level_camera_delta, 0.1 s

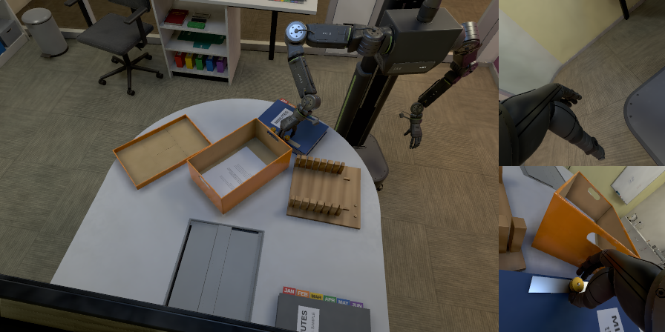R 192 1099 931, 0 100 0, -94 0 -35, 32, tips 12 17 105, 20 61 105, 6 62 106, -8 34 55, -18 33 49. L 970 1412 1174, 0 100 0, -9 0 100, 81, tips 13 10 103, 18 -89 104, 3 -90 105, -11 -90 102, -24 -88 86. Base. Camera 1914, 1 82 57, 100 -1 0

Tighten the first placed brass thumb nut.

R501500500499473500499t500500500i500500500m500500500r500500501l500500500 L500500500 B500500500
